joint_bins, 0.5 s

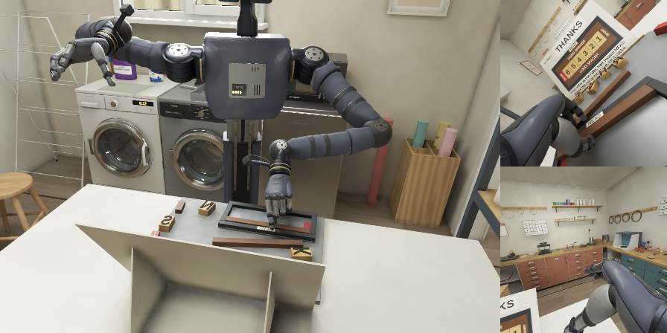R joints 63 111 -38 141 -127 61 -64, 442 -404 432, 74 21 -64, 51 -80 33, 96, tips 15 -12 123, 21 106 124, 4 106 125, -13 107 122, -28 104 102. L joints 55 35 -93 118 -4 -76 80, 501 58 44, 36 3 -93, -90 25 -34, 18, tips 15 -23 124, 16 -70 126, 6 -43 73, -10 -41 63, -22 -40 58. Torso joints 757. Base. Camera 1309 -81 627, -89 8 -45, 7 100 3

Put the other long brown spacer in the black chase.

128 128 128 128 128 128 128 255 128 128 128 128 128 128 128 128 128 128 128 128 128 128 128 132 131 133 140 136 119 122 45 128 128 128 128 128 128 128 128 129 128 128 130 129 129 129 128 128 128 128
